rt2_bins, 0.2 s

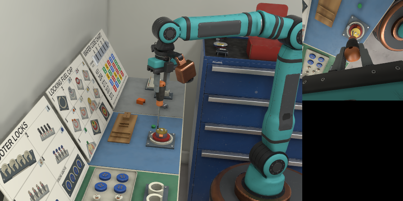R 604 77 1032, 1 0 -100, -89 -46 -1, 31. Camera 905 1481 1627, -17 -90 -41, -99 16 5

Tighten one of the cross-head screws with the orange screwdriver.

0 127 128 128 127 128 205 205
